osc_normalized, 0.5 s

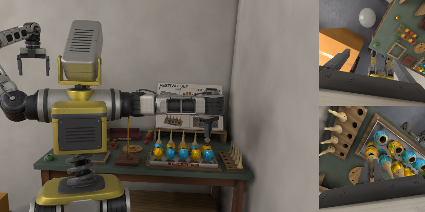R 185 -615 145, 0 0 -100, -47 88 0, 10. L 430 223 423, 0 0 -100, -2 -100 0, 110. Base. Camera -972 -20 547, 94 -27 -20, -27 -96 4

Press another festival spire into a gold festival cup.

[0.000, -0.007, -0.130, 0.000, 0.000, 0.000, 1.00, 0.000, 0.000, 0.000, 0.000, 0.000, 0.000, -1.00, 0.000, 0.000, 0.000]
